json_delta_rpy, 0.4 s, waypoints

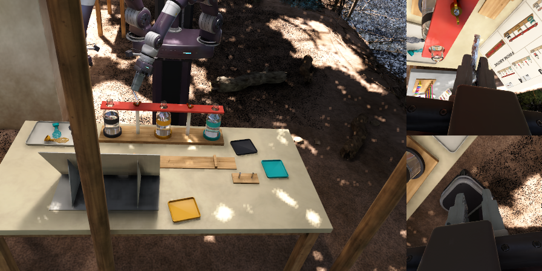R 324 -436 242, 0 0 -100, -59 -81 0, 24. L 475 -178 292, 39 -35 -85, 90 35 27, 11. Base. Camera 1772 -53 1071, -77 13 -62, 8 99 10

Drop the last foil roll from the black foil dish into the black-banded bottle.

{"right": {"position": {"x": 0.2, "y": 0.0, "z": 0.8}, "rotation": {"roll": -0.1, "pitch": -0.1, "yaw": 0.0}}, "left": {"position": {"x": -19.1, "y": -97.5, "z": -8.7}, "rotation": {"roll": -19.3, "pitch": 7.6, "yaw": 4.3}, "grip": 0.08}, "base": {"forward": -0.1, "left": -0.1, "turn_left": 0.0}}
